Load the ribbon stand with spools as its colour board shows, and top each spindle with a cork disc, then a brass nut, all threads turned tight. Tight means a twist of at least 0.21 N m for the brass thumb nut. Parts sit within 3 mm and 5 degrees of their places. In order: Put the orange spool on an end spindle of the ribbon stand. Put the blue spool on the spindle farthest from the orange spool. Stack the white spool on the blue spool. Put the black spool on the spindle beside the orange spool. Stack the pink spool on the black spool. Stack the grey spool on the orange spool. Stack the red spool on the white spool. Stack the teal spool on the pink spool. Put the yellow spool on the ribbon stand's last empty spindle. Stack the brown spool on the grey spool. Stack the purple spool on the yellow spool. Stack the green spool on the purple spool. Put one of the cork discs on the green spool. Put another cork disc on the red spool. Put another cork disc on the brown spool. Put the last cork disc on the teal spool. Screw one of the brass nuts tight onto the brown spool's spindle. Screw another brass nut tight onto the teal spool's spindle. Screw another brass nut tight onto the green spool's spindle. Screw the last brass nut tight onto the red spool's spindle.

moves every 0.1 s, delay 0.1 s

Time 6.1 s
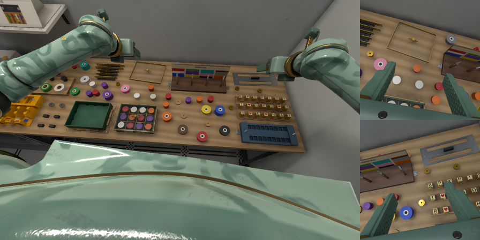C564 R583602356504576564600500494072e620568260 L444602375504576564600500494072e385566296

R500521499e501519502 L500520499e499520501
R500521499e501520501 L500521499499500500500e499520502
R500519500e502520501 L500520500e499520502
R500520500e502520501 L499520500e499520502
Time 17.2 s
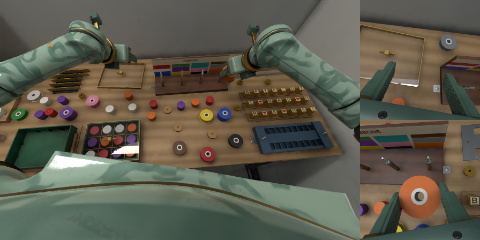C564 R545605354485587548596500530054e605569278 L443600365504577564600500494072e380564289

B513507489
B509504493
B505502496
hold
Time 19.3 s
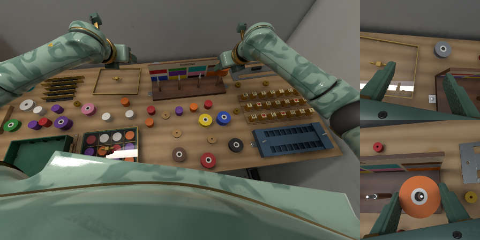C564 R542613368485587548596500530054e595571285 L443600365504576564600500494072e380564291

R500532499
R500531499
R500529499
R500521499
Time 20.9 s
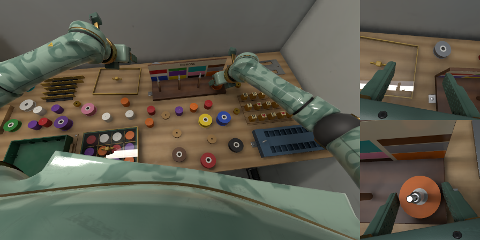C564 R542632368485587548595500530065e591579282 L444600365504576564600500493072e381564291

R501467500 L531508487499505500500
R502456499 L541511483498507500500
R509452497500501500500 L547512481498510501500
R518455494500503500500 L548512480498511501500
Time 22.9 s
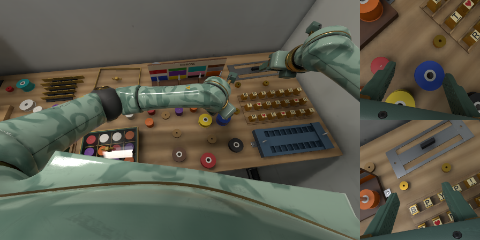C564 R583600354508582557599500486065e619564264 L541625324539587531562500421072e446584305

L510502495
hold
hold
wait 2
L498508498
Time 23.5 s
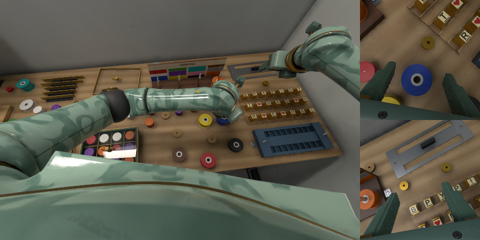C564 R583600354508582557599500486065e619564264 L545626322540587531560500420072e451584304

L496516496
L496520497
L498520499
L499514500
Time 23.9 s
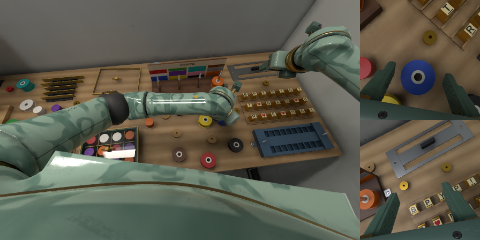C564 R583600354508582557599500486065e619564264 L544632321540587530560500420072e450586302

L500507500
L500506500
L500507499
L500505499
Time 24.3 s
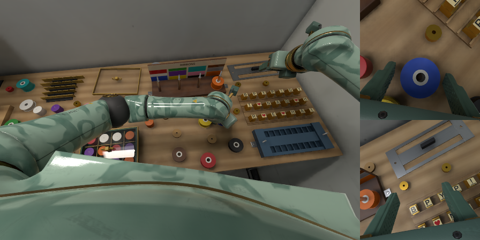C564 R583600354508582557599500486065e619564264 L544637321540587530560500420072e450587301

hold
L500500500
hold
L499499500500501500477
hold
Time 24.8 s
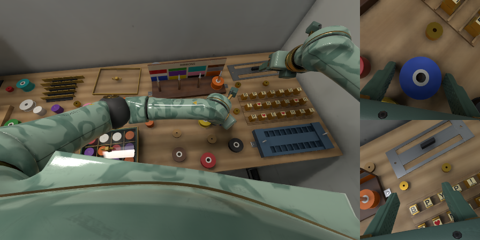C564 R583600354508582557599500486065e619564264 L544639321540587530560500420071e450587301

hold
hold
L500498499
L500490499500499500493
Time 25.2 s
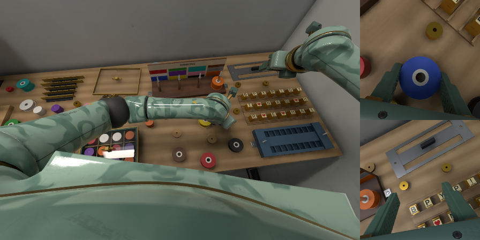C564 R583600354508582557599500486065e619564264 L544638321540587530560500420055e450587301

L499480500e499497502
L494468502e495494506
L487460504500499500500
L472466510500495500500
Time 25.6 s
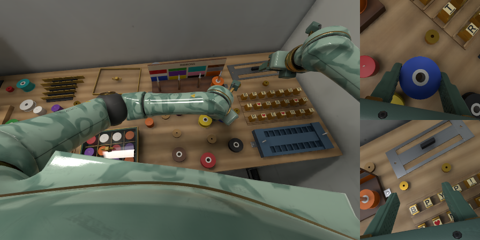C564 R583600354508582557599500486065e619564264 L542628322540586531561500420054e448586302

L458477515500490500500
L452485518500487500500
L450488518499485500500
L449488519500484501500
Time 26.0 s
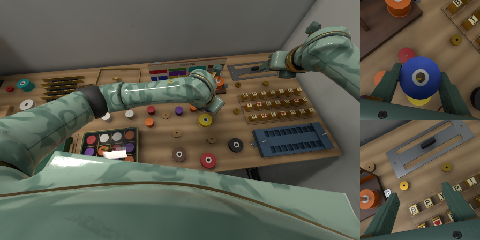C564 R583600354508582557599500486065e619564264 L524618328535586536572500431054e436583306

L448488518500483501500e465497498
L448488519500482501500e466496496
L449489518500483500500
L449489518500483500500
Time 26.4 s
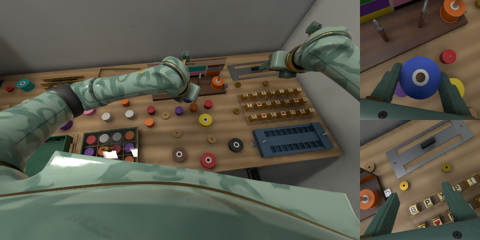C564 R583600354508582557599500486065e619564264 L502613336525586544587500451054e420581305

L449489518500484501500
L450488517500486501500
L452489517500488500500
L462491513500492500500
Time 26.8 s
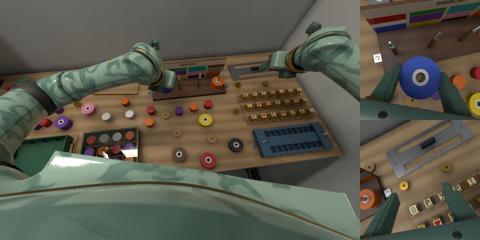C564 R583600354508582557599500486065e619564264 L478608345514586548596500473054e401574302

L475494508500495500500
L488497504
hold
hold
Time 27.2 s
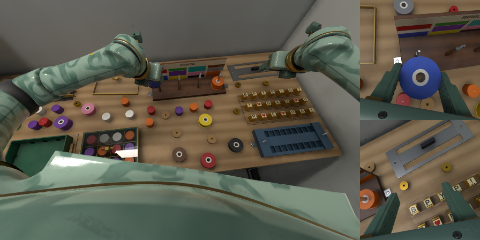C564 R583600354508582557599500486065e619564264 L471606347512586549597499477054e396572301

hold
L502501513
L503502526
L504503527
L503503522
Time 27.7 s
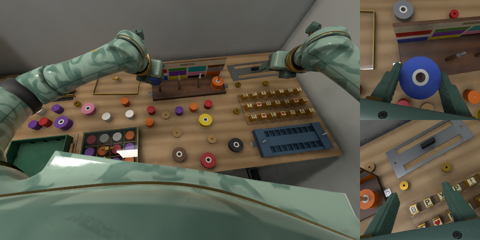C564 R583600354508582557599500486065e619564264 L472607354512587548597500477054e399572303

L501507512
L500514504e503510496
L500523500
L500529499
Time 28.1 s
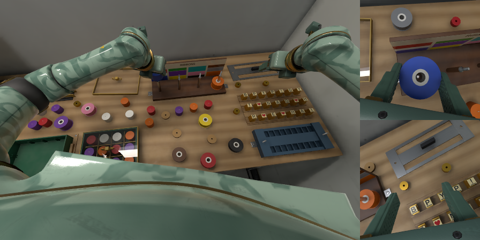C564 R583600354508582557599500486065e619564264 L473612359512587549597500477054e401575302

L500531499
L500531499
L500532499
L500530500
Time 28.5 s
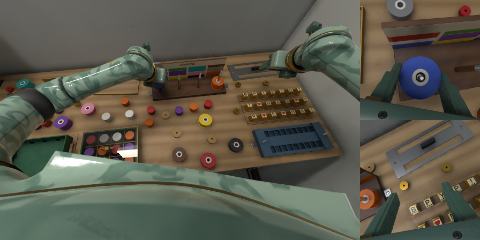C564 R583600354508582557599500486065e619564264 L473626359512587549597500477054e402580298

L500522500500500500504
L500512500
L500504500
hold
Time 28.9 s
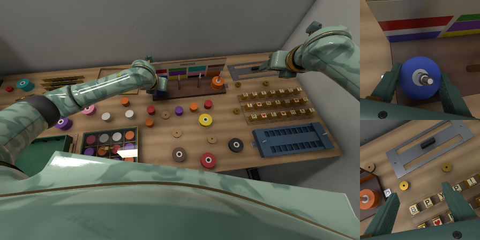C564 R583600354508582557599500486065e619564264 L473634359512587549597500477054e403582297

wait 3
L500500500500500500518
L500499500
hold
hold
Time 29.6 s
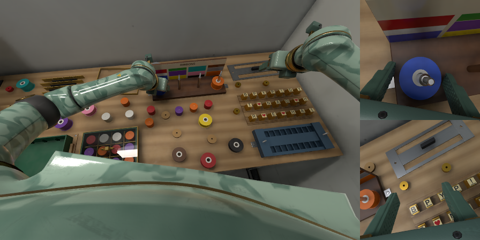C564 R583600354508582557599500486065e619564264 L473634359512587549597500477072e403582297

L500495499
L500486499
L500473500
L500460500
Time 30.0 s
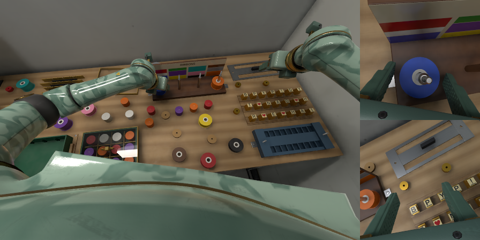C564 R583600354508582557599500486065e619564264 L473632359512587549597500477072e403581298

L493454498500499500500
L481456497500497500500
L467469497500493500500
L454486496499489500500
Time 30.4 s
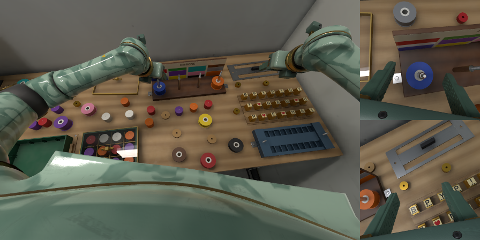C564 R583600354508582557599500486065e619564264 L467612358510586550598500480072e395572300

L447500495499486500500
L445506494500485500500
L446507494500484501500
L446507495500482501500
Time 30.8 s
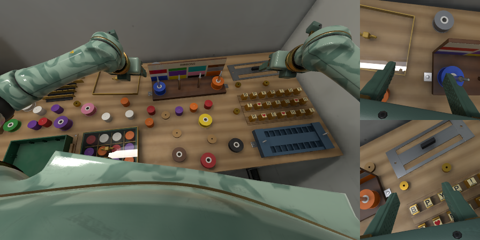C564 R583600354508582557599500486065e619564264 L447611356502586550600499498072e384568292

L445507495500481500500
L445507494500480500500
L445507493499479500500
L446507493499479500500
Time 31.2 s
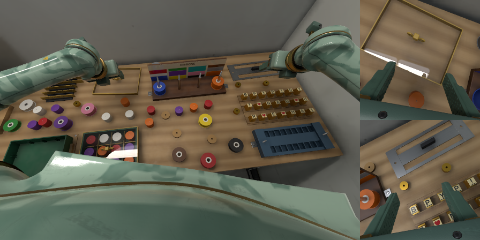C564 R583600354508582557599500486065e619564264 L424615354487586549597500526072e374562283

L445507493500479501500
L445507493500478501500
L445507493500478500500
L446507493500478500500
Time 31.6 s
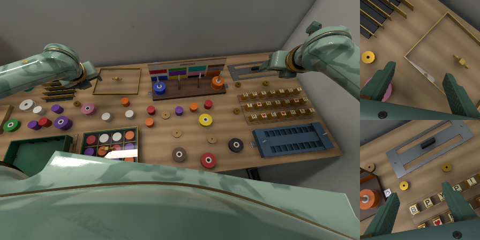C564 R583600354508582557599500486065e619564264 L397618351471587541581500559072e366554274

L446506493500478500500
L447506492500478500500
L446506492500479501500
L447507492500480500500
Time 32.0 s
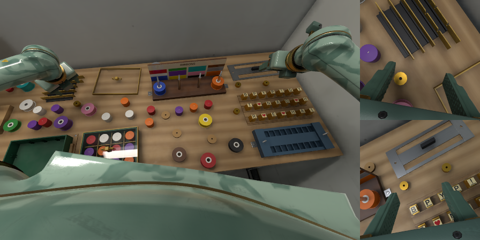C564 R583600354508582557599500486065e619564264 L373621348459587529557499582072e364550270

L447507492500480500500
L447506492500481500500
L448506493500483501500
L448507493500484501500
